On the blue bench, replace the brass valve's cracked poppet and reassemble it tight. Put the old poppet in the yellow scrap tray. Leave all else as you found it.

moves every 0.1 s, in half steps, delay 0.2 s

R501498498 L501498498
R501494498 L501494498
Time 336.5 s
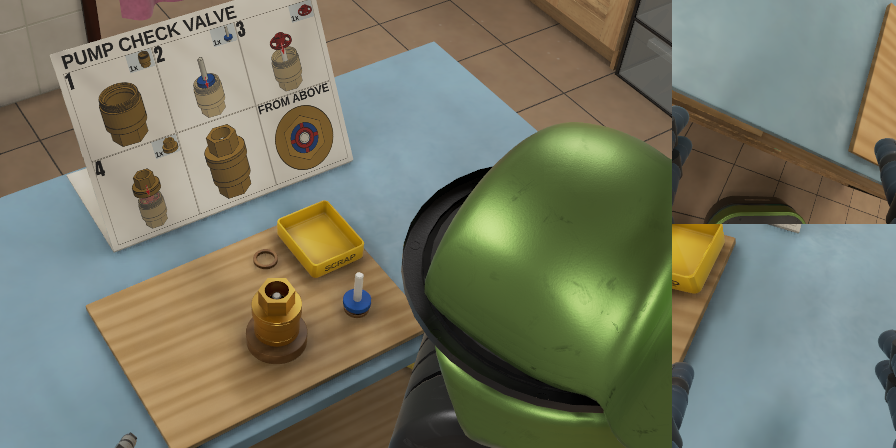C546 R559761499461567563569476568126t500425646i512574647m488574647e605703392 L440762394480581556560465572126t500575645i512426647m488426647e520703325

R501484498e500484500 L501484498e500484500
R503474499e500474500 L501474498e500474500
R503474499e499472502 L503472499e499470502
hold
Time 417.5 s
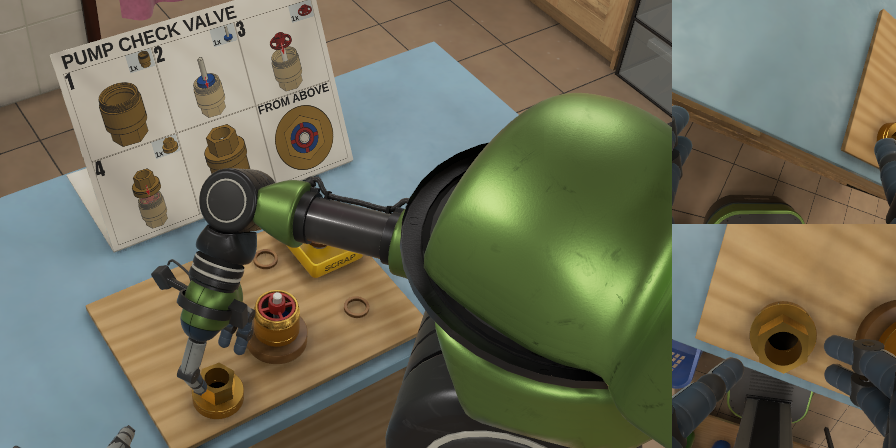C546 R473761441500600500550500587057t500462646i512536646m488536647e559686422 L440758394481581556560465572126t500575645i512426647m488426647e520699325

R503544499
R503526499
hold
hold
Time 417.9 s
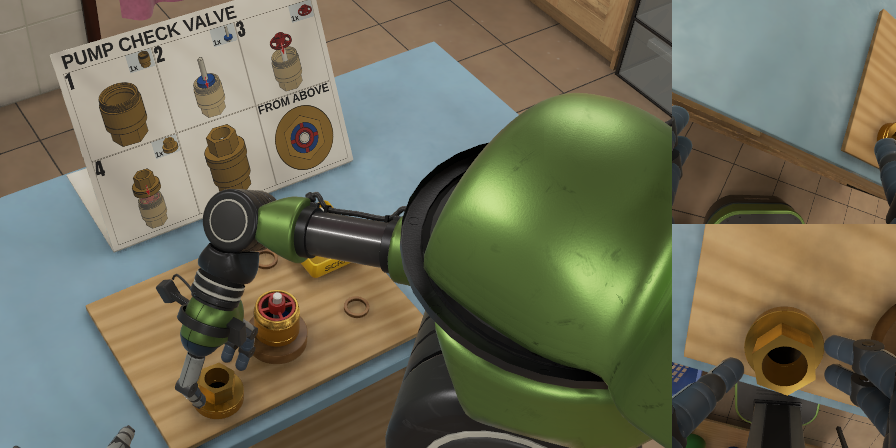C546 R473769441500600500555500584057t500462646i512536646m488536647e558685422 L439758394481581556560465572126t500575645i512426647m488426647e520699325

R504500500t500504500i500496500m500496500
Rt500512500i500488500m500488500
R502500501t500512500i500488500m500488500
Rt500509498i500493499m500493499
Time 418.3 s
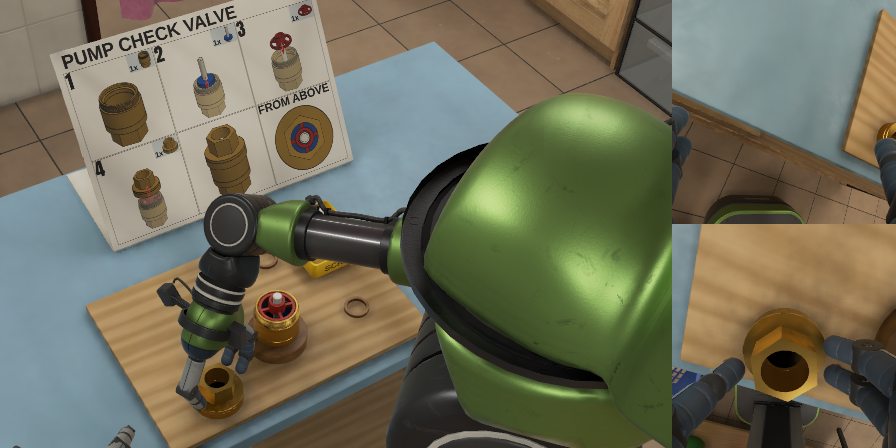C546 R473770441500600500555500584053t500464646i512535646m488535647e557685422 L440758394481581556560465572126t500575645i512426647m488426647e520699325

Rt500520493i500485496m500485496
Rt500531486i500476492m500476492
Ri500476492m500476492
Rt500530487i500475491m500475491
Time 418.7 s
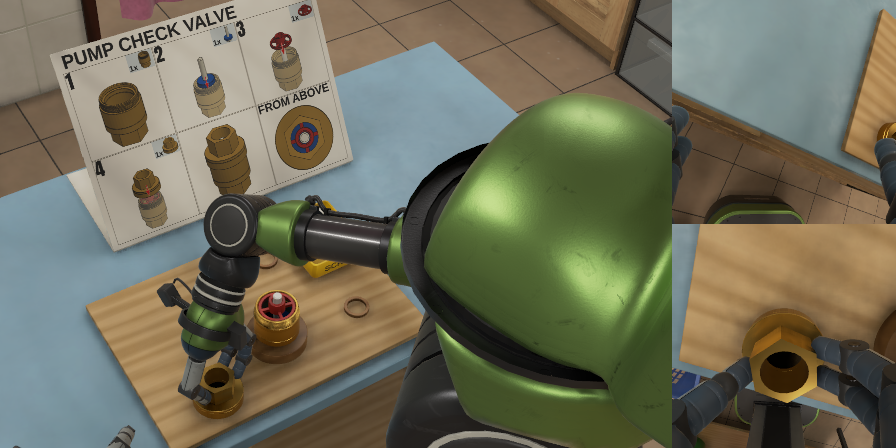C546 R473770441500600500555500584036t500473645i512527646m488527646e557685423 L439758394481581556560465572126t500575645i512426647m488426647e520699325

Rt500529488i500474491
Rm500474491
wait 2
R503476499
R503452499
R503416499
R505384503
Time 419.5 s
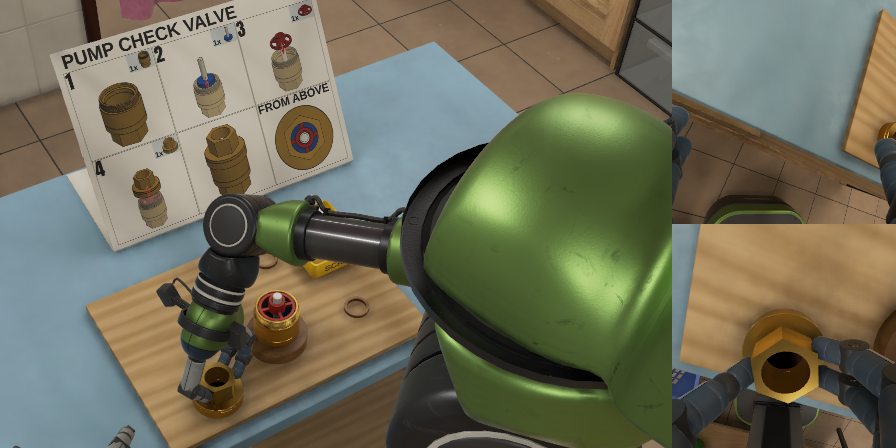C546 R473770441500600500555500584035t500474644i512527646m488527646e557685422 L439758394481581556560465572126t500575645i512426647m488426647e520699325

R518370518500492500500
R535374538500484500500
R556408568500470500500
R575444591500460500500
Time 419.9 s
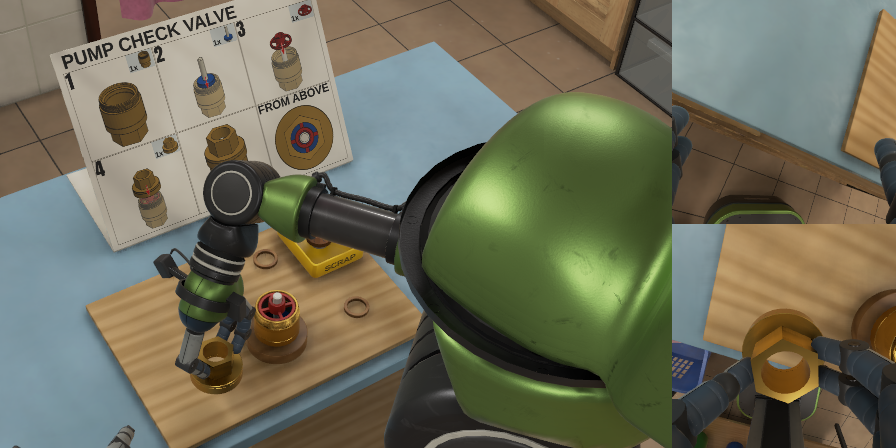C546 R473757441500600500554500584035t500474644i512527646m488527646e562687421 L439758394481581556560465572126t500575645i512426647m488426647e520699325

R585474607498452499500
R587492608498450499500
R568512583499450497500
R544530551499452497500
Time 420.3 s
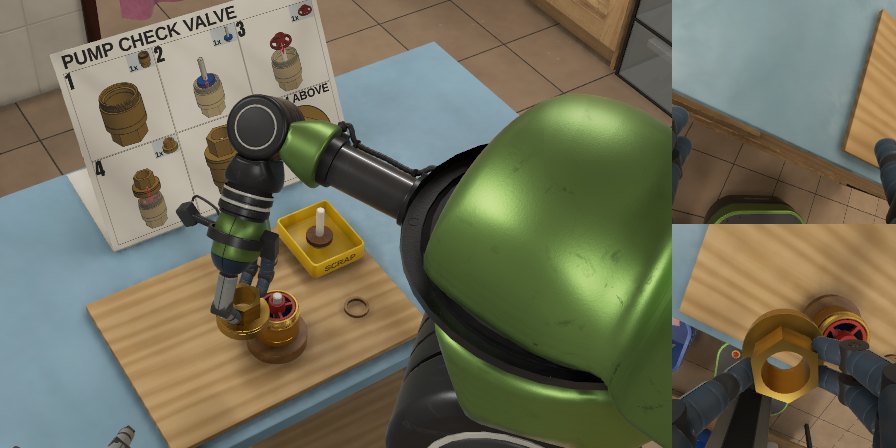C546 R483743454499600501537500593035t500474644i512527646m488527646e564688426 L439758394481581556560465572126t500575645i512426647m488426647e520699325

R521534521501460498500
R511530505500470500500
hold
R503506499
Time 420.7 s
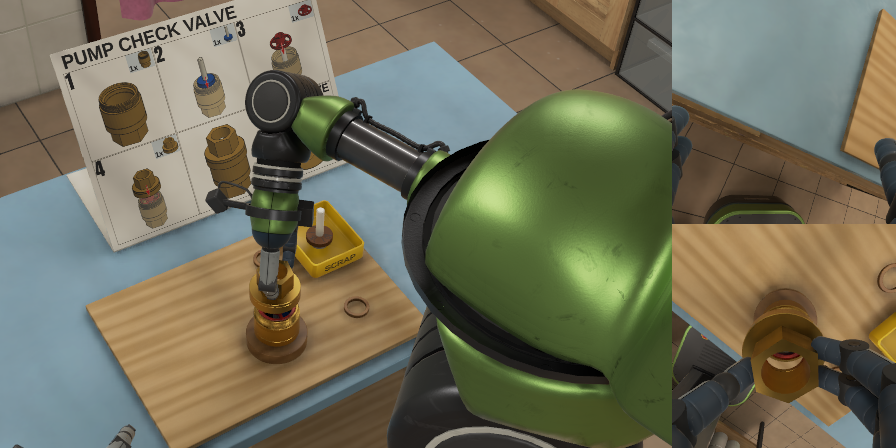C546 R491747465500600500512500599035t500474644i512527646m488527646e563685431 L440758394480581556560465572126t500575645i512426647m488426647e520699325

hold
hold
hold
Rt500528489
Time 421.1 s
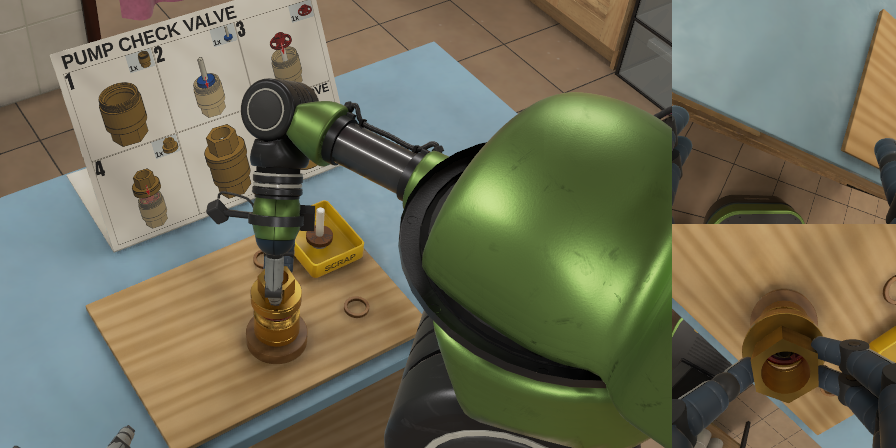C546 R491749465499600500504500600035t500474644i512527646m488527646e562684432 L439758394481581556560465572126t500575645i512426647m488426647e520699325

R503498499500498500500
R503500499500492500500
R503502499500486500500
R504506497500474500500
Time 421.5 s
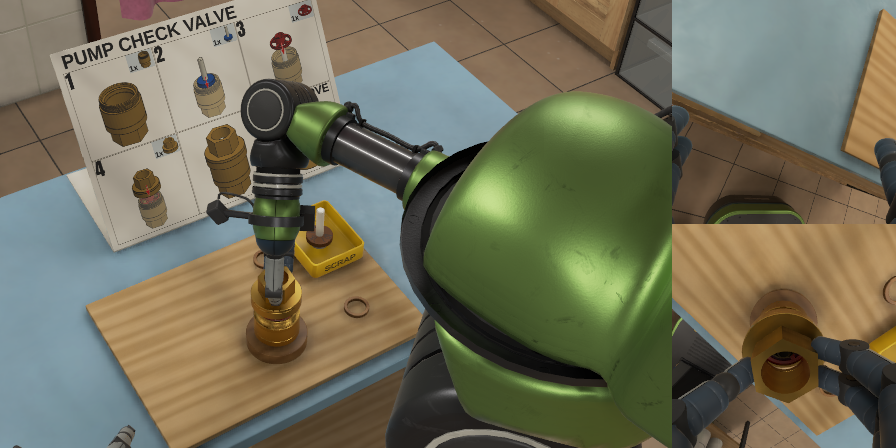C546 R491750465500600500504500600035t500474644i512527646m488527646e562684432 L440758394481581556560465572126t500575645i512426647m488426647e520699325

R502510496500466500500
R501510498500466500500
R501510498500470500500
R503510499500480500500
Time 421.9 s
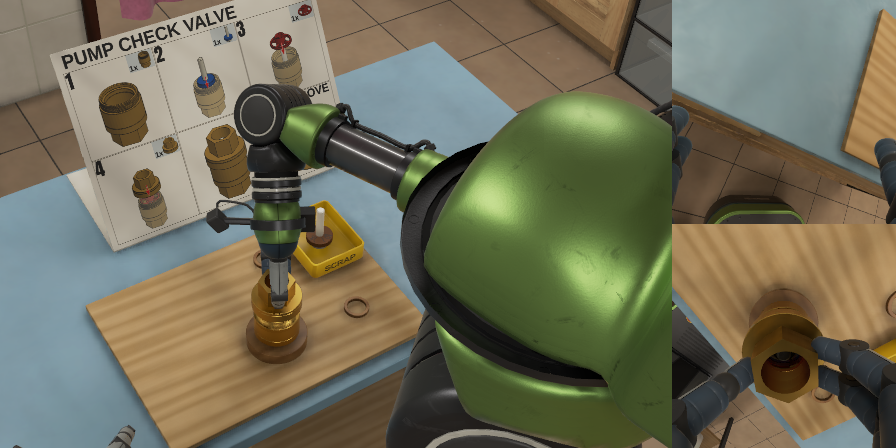C546 R491751465500600500490500599035t500474644i512527646m488527646e560683433 L440758394481581556560465572126t500575645i512426647m488426647e520699325

R503510499500488500500
R504508497
hold
hold
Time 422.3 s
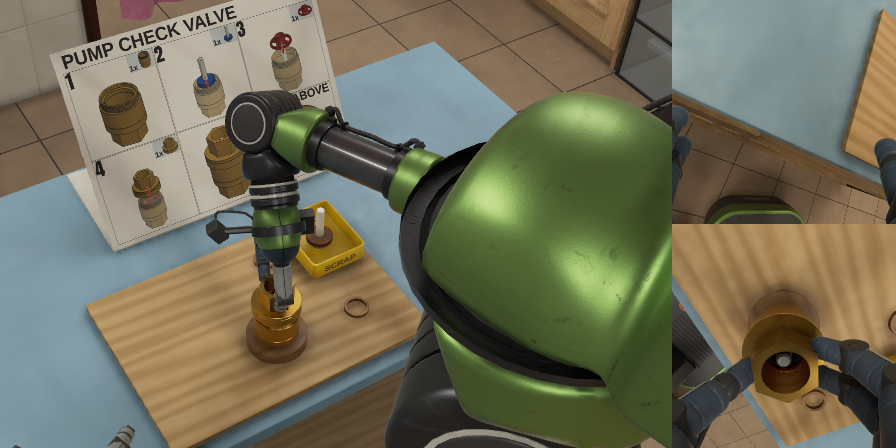C546 R491754465500600500479500598035t500474644i512527646m488527646e558681434 L439758394481581556560465572126t500575645i512426647m488426647e520699325

hold
hold
R503500499500512500500t500527489i500476491m500476491
R503498499500530500500
R503498499500568500500
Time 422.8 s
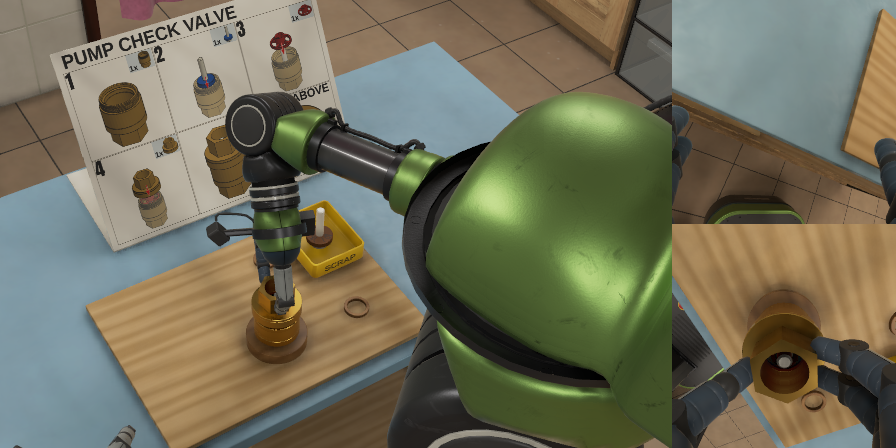C546 R491754465500600500478500598035t500474645i512527646m488526646e558681434 L440758394481581556560465572126t500575645i512426647m488426647e520699325

R503498499500602500500t500529488i500475491m500475491
R503498499499628502500
R503498499499640502500
R503498499499644502500
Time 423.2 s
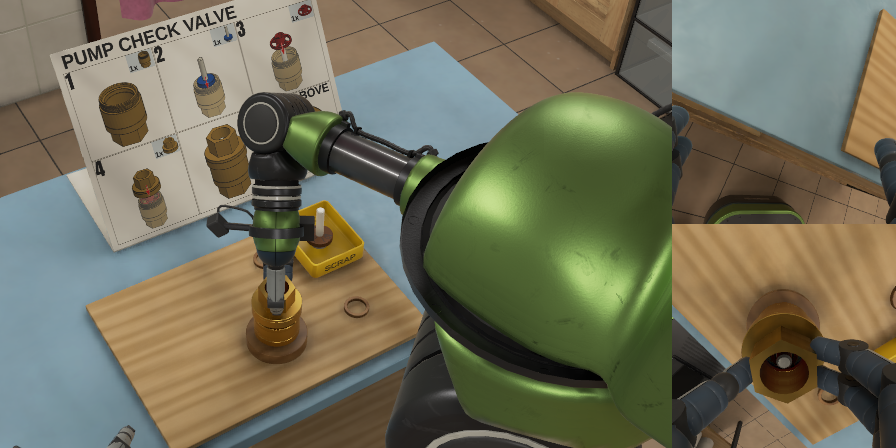C546 R491754465500600501500499600035t500474645i512526646m488526646e562684432 L439758394481581556560465572126t500575645i512426647m488426647e520699325

R503498499499646502500
R503498499501646503500
R503498499503646504500
R503496499503640504500
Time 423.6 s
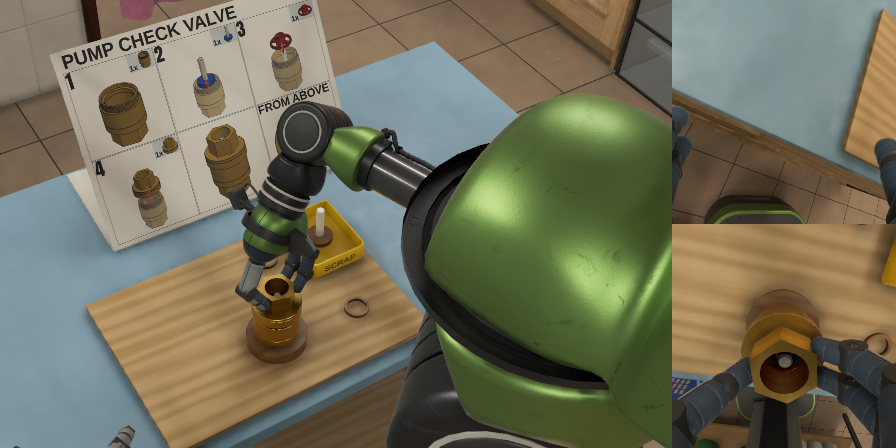C546 R491754465501600500576499565035t500474645i512526646m488526646e573692425 L439758394481581556560465572126t500575645i512426647m488426647e520699325

R503496499503628504500
R503496499503598504500
R503498499503566504500t500523492i500481494m500481494
R503498499502538501500t500508498i500493498m500493498
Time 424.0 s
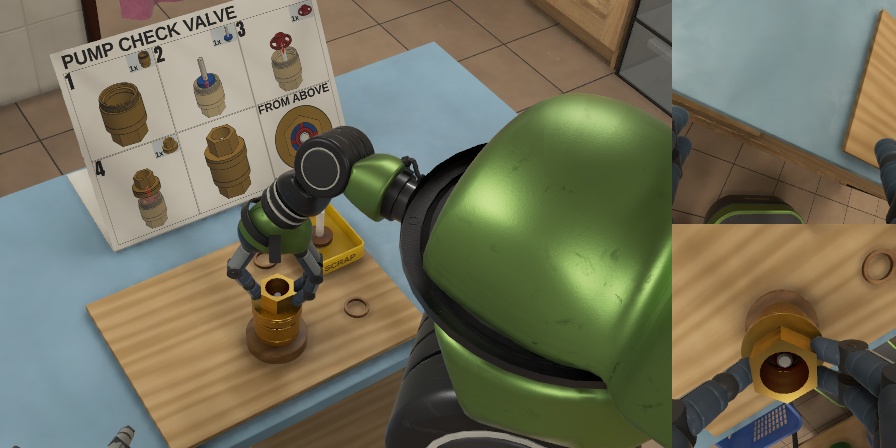C546 R491754465501600499600499494035t500474645i512526646m488526646e581696417 L439758394481581556560465572126t500575645i512426647m488426647e520699325

Rt500499500i500501500m500501500
R503496499502496501500t500498500i500502500m500502500
R503496499502472501500t500498500i500503500m500503500
R504498500500436500500t500497500i500504500m500504500
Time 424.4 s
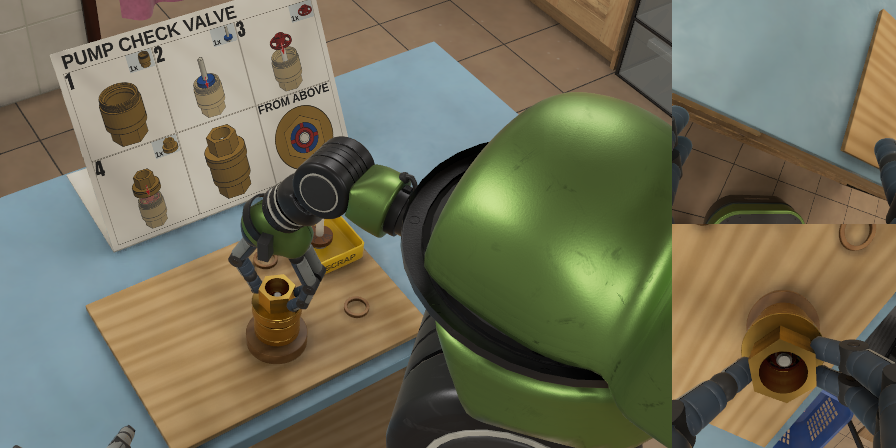C546 R491754465500600500594500465038t500472645i512527646m488527646e583696415 L440758394481581556560465572126t500575645i512426647m488426647e520699325

R504498500501402498500t500494500i500506500m500506500
R502500501500374500500t500494500
R500498500499360502500t500495500
R500498500496352503500
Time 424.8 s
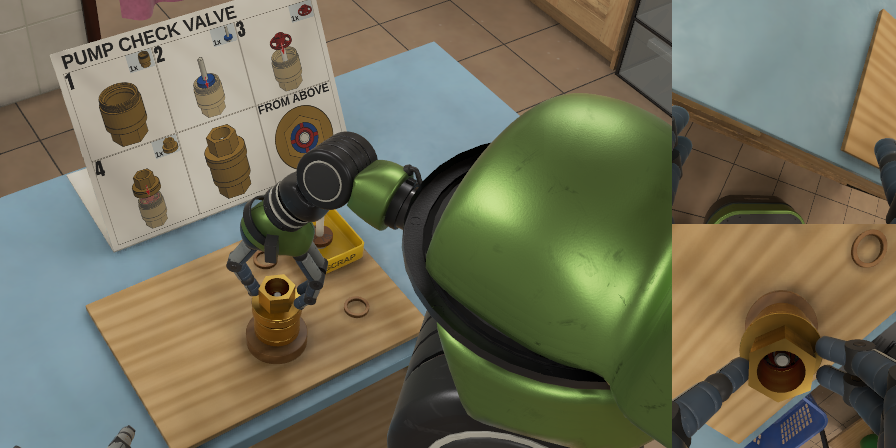C546 R492754465501600500599499484045t500468645i512530646m488530646e582696416 L440758394481581556560465572126t500575645i512426647m488426647e520699325

R497496501496350503500t500500501
R499496502497350501500
R500494500497352501500t500502500
R501494498496360500500i500500501
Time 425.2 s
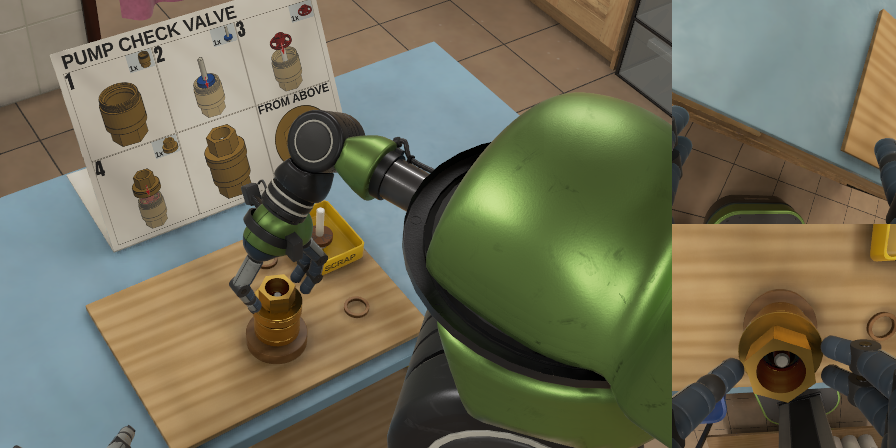C546 R492754465501600501583498556054t500463645i512534646m488534646e574692424 L440758394480581556560465572126t500575645i512426647m488426647e520699325

R502494496496374500500t500504500i500497501m500496501
R502496496496402498500t500505500i500495500m500495500
R502496496498434499500t500505500i500495500m500495500
R503496499498462499500t500505500i500495500m500495500
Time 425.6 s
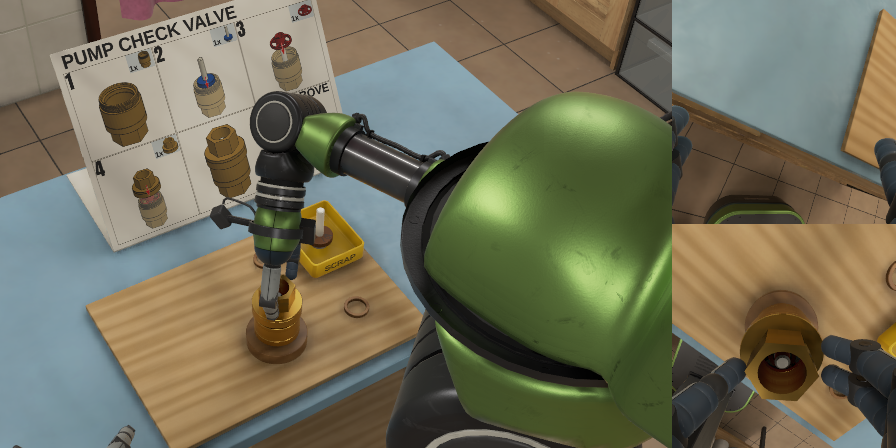C546 R491754465499600501509499600052t500465645i512534647m488534646e563685432 L439758394481581556560465572126t500575645i512426647m488426647e520699325

R503498499500484500500t500505500i500495500m500495500
R503498499501506498500t500504499i500497499m500497499
R503498499501528498500t500513496i500490497m500491497
R503500499500568500500t500522492i500483495m500484495
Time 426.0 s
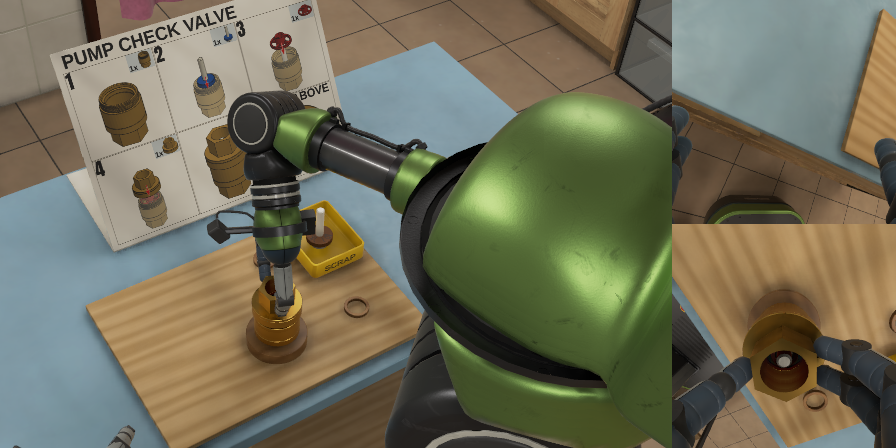C546 R492754465499600500480500598040t500471646i512529647m488528647e558681434 L439758394481581556560465572126t500575645i512426647m488426647e520699325

R503498499502604501500t500522492i500482495m500482495
R503498499502630501500t500523492i500482495m500481495
R503498499501644503500
R503498499499648502500t500522492m500482495
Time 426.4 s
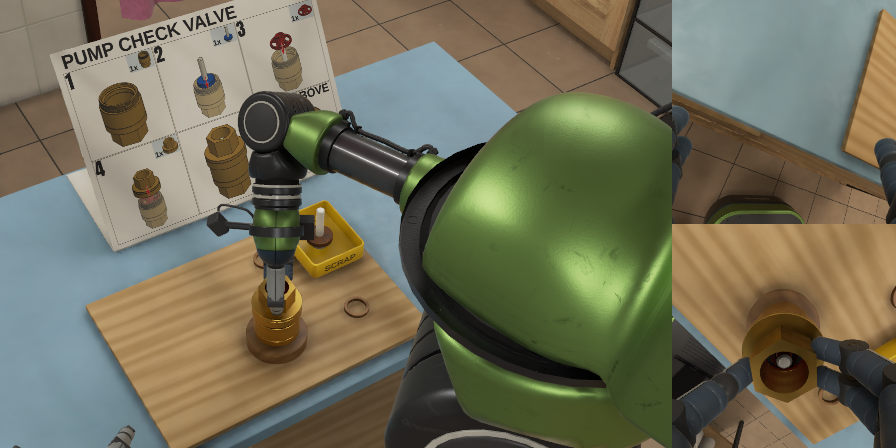C546 R491754465500600501508499600036t500473644i512527646m488527646e562684432 L439758394481581556560465572126t500575645i512426647m488426647e520699325

R503498499499650502500i500483495
R503498499501650503500t500521493i500484496m500483495
R503498499503650504500t500520493m500484495
R503498499503644504500
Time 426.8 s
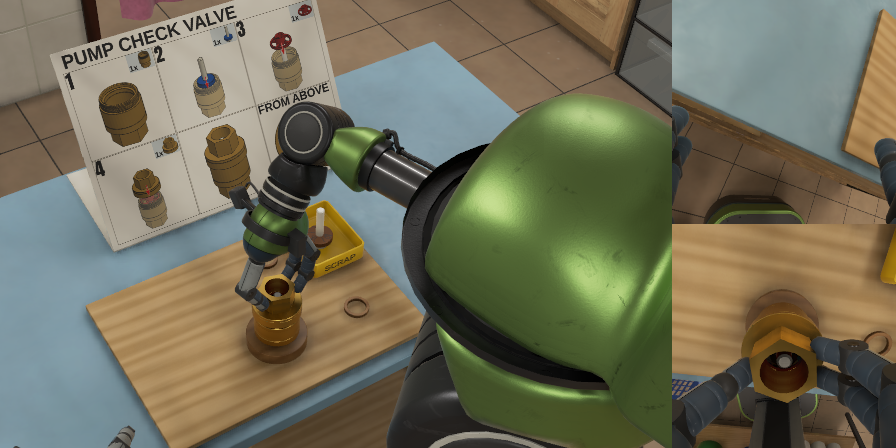C546 R491754465502600500577499564036t500473644i512526646m488526646e574692425 L439758394481581556560465572126t500575645i512426647m488426647e520699325

R503498499503630504500t500515496i500488497m500488497
R503498499503596504500t500505499i500496499m500496499
R503498499503558504500t500499500i500501500m500501500
R503498499503518504500t500498500i500502500m500502500
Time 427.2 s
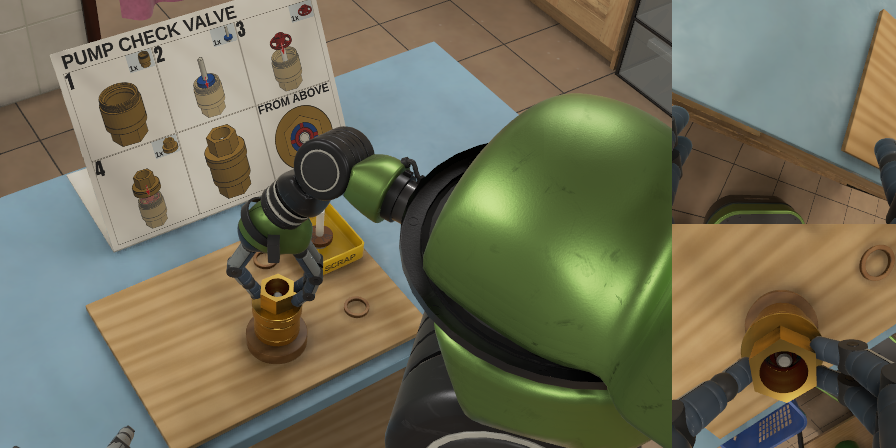C546 R492754465502600500600498498036t500473645i512526646m488526646e581696417 L439758394481581556560465572126t500575645i512426647m488426647e520699325

R503498499502482501500t500498500i500504500m500503500
R503498499500440500500t500497500i500505500m500504500
R503500499501404498500t500495500i500505500m500506500
R502498501500376500500t500494500i500504500
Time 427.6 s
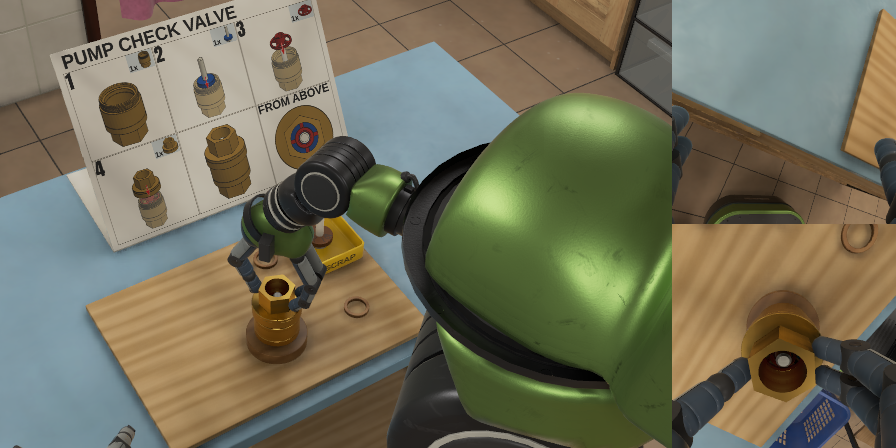C546 R492754465500600500595500470042t500470645i512529646m488528646e583696415 L440758394481581556560465572126t500575645i512426647m488426647e520699325

R500498500499360502500t500495500
R499496502496354503500
R499496502496350503500t500500501
R499496502496350503500
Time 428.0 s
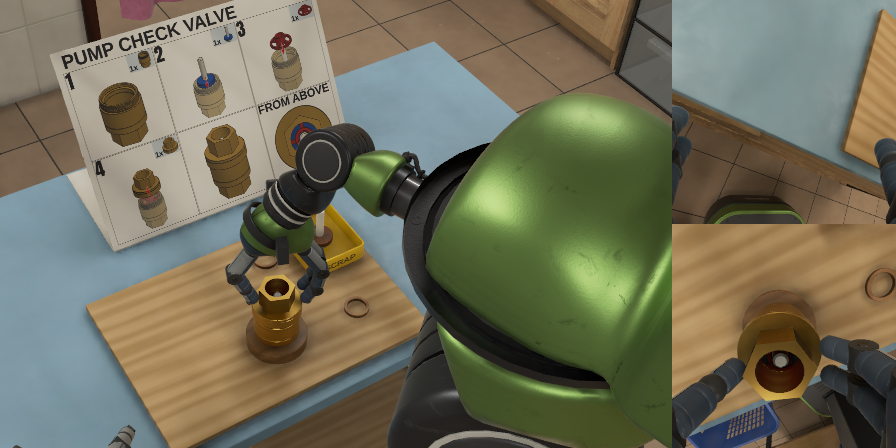C546 R492754465502600501596498529053t500464645i512533646m488534646e579694420 L440758394481581556560465572126t500575645i512426647m488426647e520699325

R500496500497352501500t500502500
R501496498497360501500
R502494496496374498500t500504500i500496500m500496500
R502494496496402498500t500505500i500495500m500495500
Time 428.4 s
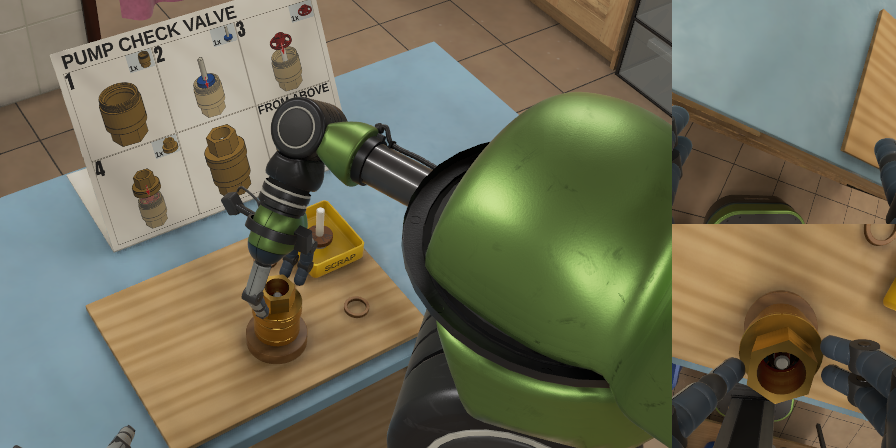C546 R492754465500600501544499590053t500463646i512534646m488534646e568688429 L440758394480581556560465572126t500575645i512426647m488426647e520699325

R502496496496432498500t500505500
R502496496498462499500t500505500i500495500m500495500
R504498497t500505500i500495500m500495500
Rt500508498i500494499m500494499
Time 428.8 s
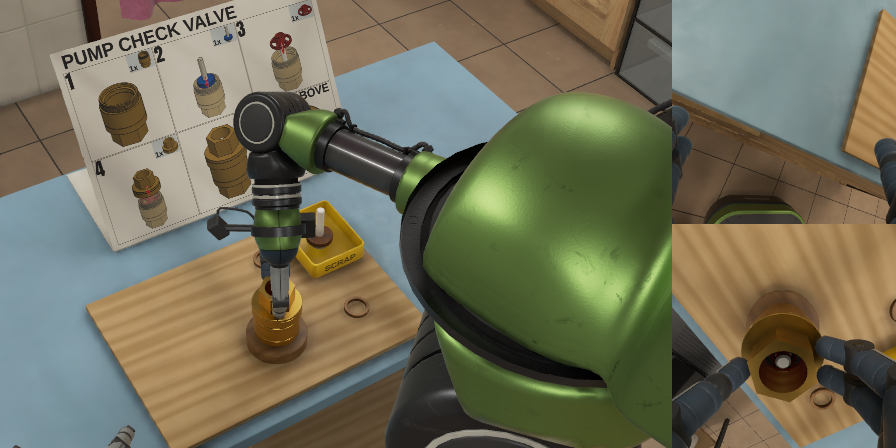C546 R491754465499600500486500599045t500468645i512530646m488530646e559682433 L439758394481581556560465572126t500575645i512426647m488426647e520699325

R503498499t500518494i500486496m500487496
Rt500526489i500479493m500480493
Rt500523491i500480494m500481494
Rt500523492i500480494m500481495
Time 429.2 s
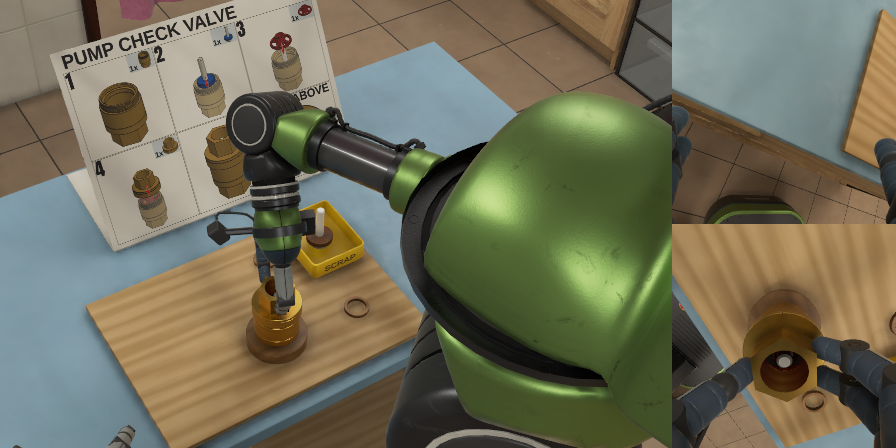C546 R492754465500600500479500598036t500474644i512527646m488527646e558681434 L440758394481581556560465572126t500575645i512426647m488426647e520699325

hold
Rt500522492
R502494501
Rt500521493i500481495m500482495
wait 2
R503496499500512500500t500520493i500483495m500484495
R503496499500530500500t500519494m500485496
R503496499500568500500i500484496
R502496501502604501500t500518494i500485496
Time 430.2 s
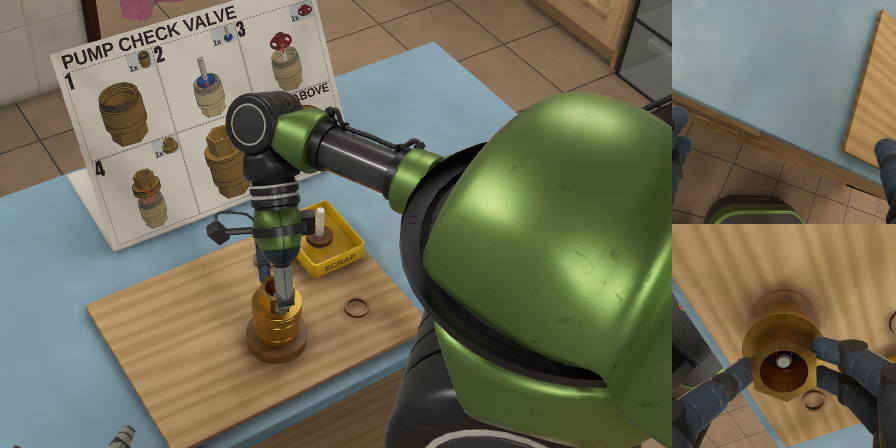C546 R491754465500600500480500598036t500473645i512527646m488526646e558681434 L439758394481581556560465572126t500575645i512426647m488426647e520699325

R503496499502630501500m500486496
R503496499501644503500
R503498499499648502500
R503498499499650502500
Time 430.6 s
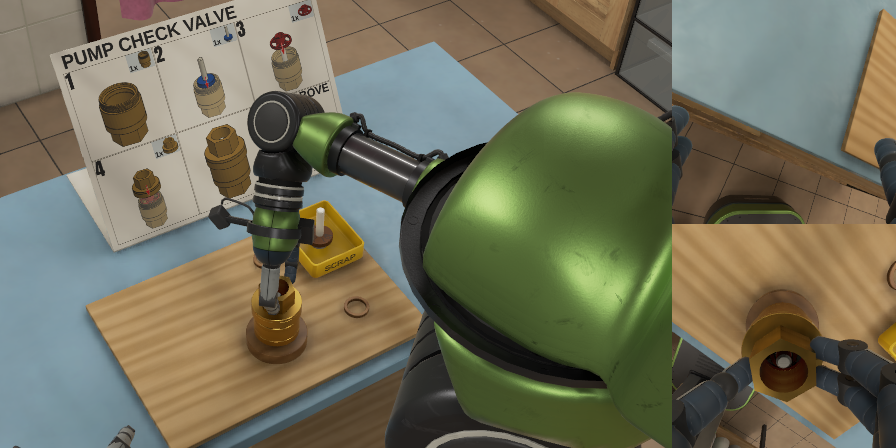C546 R491754465500600501526499596036t500473645i512526646m488526646e565686431 L439758394481581556560465572126t500575645i512426647m488426647e520699325

R503496499501652503500
R503496499503650504500
R503496499503644504500
R502496501503630504500t500513496i500489497m500490497
